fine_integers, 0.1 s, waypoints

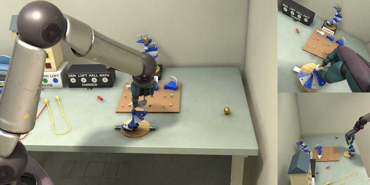R 538 107 912, -13 18 -97, 74 67 2, 0, tips 16 36 124, 17 56 126, 6 45 62, -10 43 56, -22 42 51. Base. Camera -50 -759 1549, 50 71 -50, 79 -61 -8
53797,10676,91167,-11905,-26867,-1677,0,1563,3639,12396,1655,5585,12579,641,4493,6241,-1047,4301,5559,-2214,4194,5088,0,0,0

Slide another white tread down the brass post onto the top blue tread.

53839,10610,90932,-11839,-26914,-1724,0,1765,4189,12246,1655,4935,12329,640,4493,6336,-975,4245,5610,-2145,4095,5159,2,-41,0
